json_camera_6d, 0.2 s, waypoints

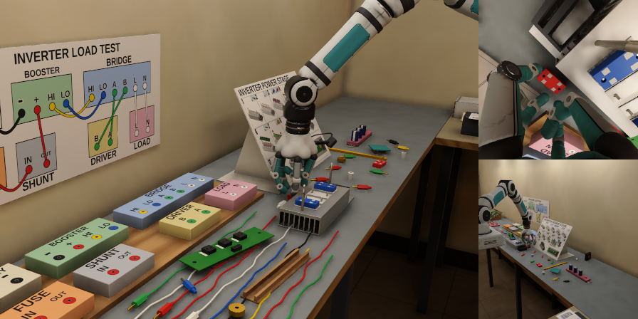R 139 72 1417, -4 95 30, -59 22 -77, 53, tips 0 -55 147, -20 7 93, 14 20 147, -14 20 146, -24 -7 147. Base. Camera 523, 5 -95 -30
{"arm": {"position": [0.139, 0.072, 1.417], "rotation": [0.804, 0.212, -0.556, -0.593, 0.220, -0.774], "gripper": 0.053, "thumb": [0.000, -0.055, 0.147], "index": [-0.020, 0.007, 0.093], "middle": [0.014, 0.020, 0.147], "ring": [-0.014, 0.020, 0.146], "little": [-0.024, -0.007, 0.147]}, "base": [0.000, 0.000, 0.000]}

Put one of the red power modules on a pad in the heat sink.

{"arm": {"position": [0.139, 0.080, 1.420], "rotation": [0.804, 0.214, -0.555, -0.593, 0.221, -0.774], "gripper": 0.053, "thumb": [0.000, -0.055, 0.147], "index": [-0.020, 0.007, 0.093], "middle": [0.015, 0.021, 0.147], "ring": [-0.014, 0.020, 0.146], "little": [-0.023, -0.007, 0.146]}, "base": [0.000, 0.000, 0.000]}
